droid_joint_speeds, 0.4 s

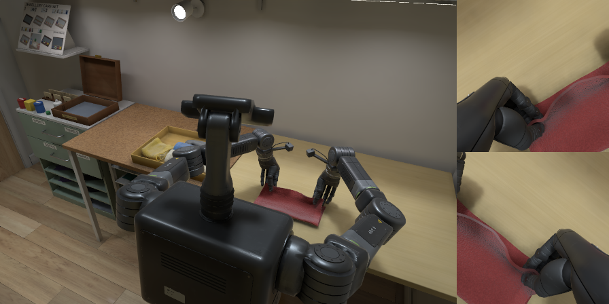R joints 80 20 -69 56 74 -82 29, 608 -120 790, -51 13 -85, 86 15 -49, 0, tips 17 34 125, 22 48 125, 4 46 125, -12 47 122, -28 49 109. L joints 82 14 -73 54 75 -79 40, 608 57 790, -50 -18 -85, -87 6 50, 0, tips 16 -31 124, 22 -46 124, 4 -44 124, -12 -47 122, -28 -49 109. Torso joints 208. Base. Camera -365 -230 1602, 76 38 -54, 44 -90 -1

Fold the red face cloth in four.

[-0.03, -0.02, 0.00, -0.05, -0.02, 0.05, -0.03, 1.00, 0.000, 0.000, 0.000, 0.000, 0.000, 0.000, 0.000, 0.000, 0.000, 0.000, 0.000, 0.000, 0.000, 0.000, 0.000, -0.02, -0.02, -0.02, -0.04, -0.02, 0.06, -0.02, 1.00, 0.000, 0.000, 0.000, 0.000, 0.000, 0.000, 0.000, 0.000, 0.000, 0.000, 0.000, 0.000, 0.000, 0.000, 0.000, 0.001, 0.000, 0.000, 0.000]
